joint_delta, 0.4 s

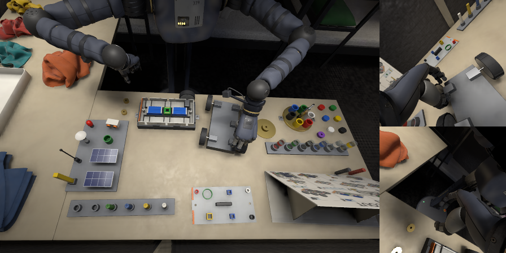R joints 79 74 -81 129 122 -105 -110, 271 -291 133, 0 0 -100, -98 19 0, 43, tips 15 18 124, 24 76 125, 7 76 125, -10 40 66, -21 39 59. L joints 83 36 -92 92 59 -55 42, 625 102 77, 0 0 -100, -92 39 0, 33, tips 15 -23 124, 24 -71 125, 6 -71 125, -10 -41 66, -21 -39 59. Torso joints 702. Base. Camera 864 -182 744, -44 15 -89, 20 98 6

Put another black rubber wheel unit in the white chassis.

R500500500500500500500501t500500500m500499500l500500500 L479496496491479517506488t500495500i500508500m500508500r500500499l500500500 B500500500
